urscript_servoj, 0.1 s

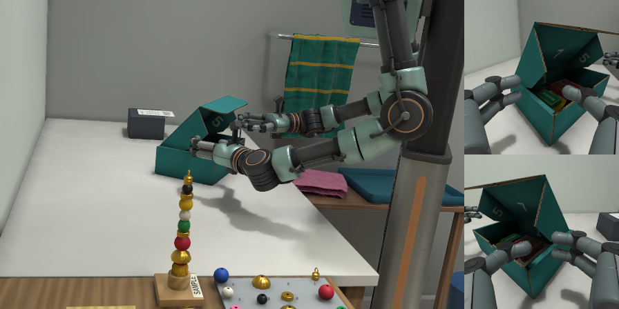R joints -31 7 95 124 -43 -37, 389 -136 912, 79 61 -5, 61 -79 0, 24, tips 0 -21 130, 12 20 131, -12 20 131. L joints -27 7 91 123 -47 -37, 395 126 912, 75 -66 -1, -66 -75 -3, 53, tips 0 36 134, 12 -34 136, -12 -34 135. Torso joints 828. Base. Camera -26 1445 1270, 25 -93 -27, -95 -29 11
servoj([-0.5329, 0.1285, 1.6512, 2.1647, -0.7420, -0.6379]) # right
rq_move(206) # right
set_thumb([0.000, -0.021, 0.130]) # right
set_index([0.012, 0.020, 0.131]) # right
set_middle([-0.012, 0.020, 0.131]) # right
servoj([-0.4795, 0.1261, 1.5949, 2.1453, -0.8201, -0.6539]) # left
rq_move(148) # left
set_thumb([0.000, 0.036, 0.134]) # left
set_index([0.012, -0.034, 0.136]) # left
set_middle([-0.012, -0.034, 0.135]) # left
set_torso([0.828])
set_base([0.000, 0.000, 0.0000])

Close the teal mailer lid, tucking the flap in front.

servoj([-0.4537, 0.2795, 1.7229, 1.8147, -0.7662, -0.1726]) # right
rq_move(205) # right
set_thumb([0.000, -0.022, 0.130]) # right
servoj([-0.4417, 0.2973, 1.7380, 1.8432, -0.8774, -0.2878]) # left
rq_move(143) # left
set_thumb([0.000, 0.037, 0.135]) # left
set_index([0.012, -0.036, 0.136]) # left
set_middle([-0.012, -0.036, 0.136]) # left
set_base([0.000, 0.000, 0.0005])
